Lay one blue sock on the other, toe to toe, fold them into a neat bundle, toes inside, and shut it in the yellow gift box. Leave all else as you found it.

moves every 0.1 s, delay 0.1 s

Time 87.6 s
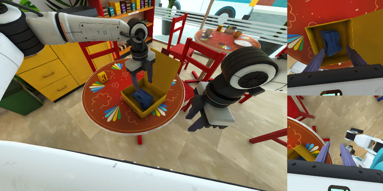C552 R548596287499600500493500400040e620534265 L502594342512599503576489564088e427520310 E509552

L518447520503505475489
L519446521503504474500
L519447520502504475493
L520453520501503478500e495503499
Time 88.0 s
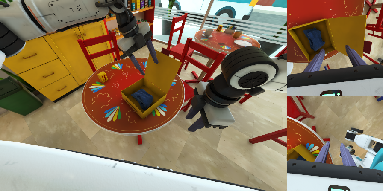C552 R548596287499600500492500400040e620534265 L510570351547588505571459557071e417520307 E509552

L520461521501501482500
L522473521501501488500
L522486520500500494500
L518495515
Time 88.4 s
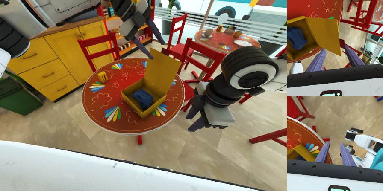C552 R548596287500600500492500400040e620534265 L520555361566575504561443554071e421521309 E509552

L512499509
L505500505
L501500502500500500500
hold
